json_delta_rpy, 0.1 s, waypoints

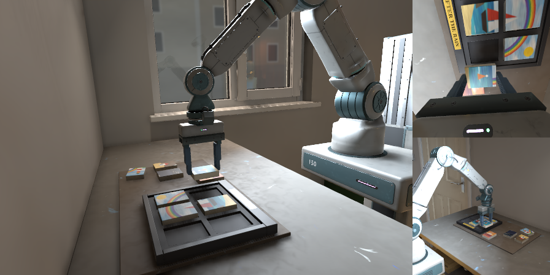R 575 -17 74, 0 -1 -100, 100 0 0, 67. Base. Camera 757 583 291, -30 -93 -21, -95 32 -5

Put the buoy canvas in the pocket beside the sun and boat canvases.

{"arm": {"position": {"x": 9.7, "y": 49.0, "z": -9.3}, "rotation": {"roll": 0.0, "pitch": 0.0, "yaw": 0.5}, "grip": 0.58}, "base": {"forward": -0.2, "left": 0.0, "turn_left": 0.0}}
